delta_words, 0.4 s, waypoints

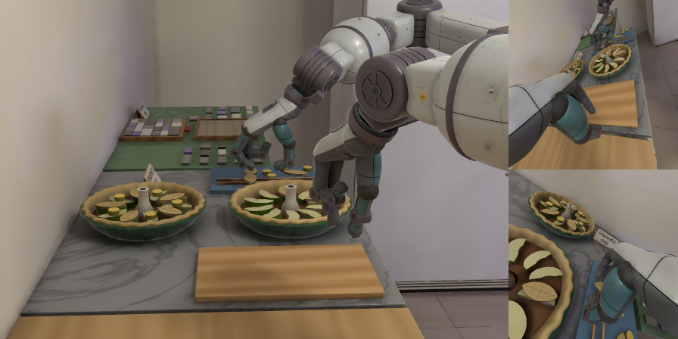R 22 456 1420, 1 100 1, -100 1 7, 24, tips 24 27 133, 25 89 135, 9 54 92. L 132 367 909, 0 100 0, 54 0 -84, 14, tips 21 -34 153, 23 -83 155, 8 -54 93. Camera 513, 0 30 95, 100 0 0

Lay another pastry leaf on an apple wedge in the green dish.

R left 23 down 9 away 52 ccw 3t500499501i500500500m500500500 L left 1 tipaway 0 open 1t500500500i500500500m500500500
